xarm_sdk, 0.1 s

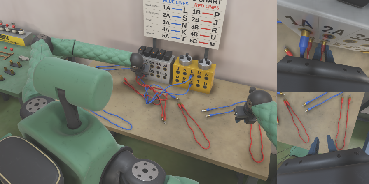R 677 -332 178, 32 27 -91, 64 -76 0, 27. L 825 326 53, 53 14 -83, 25 -97 0, 12. Base. Camera -256 -527 1076, 58 49 -65, 62 -78 -3
right.set_servo_cartesian([676.7, -332.3, 177.7, -179.9, -24.6, 40.1])
right.set_gripper_position(206)
left.set_servo_cartesian([824.9, 326.4, 52.6, -180.0, -33.4, 14.5])
left.set_gripper_position(95)
base.move(0.0, 0.0, 0.0)

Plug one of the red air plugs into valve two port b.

right.set_servo_cartesian([676.7, -332.3, 177.6, -179.9, -24.6, 40.1])
left.set_servo_cartesian([824.5, 326.6, 52.4, -180.0, -33.5, 14.6])
left.set_gripper_position(196)
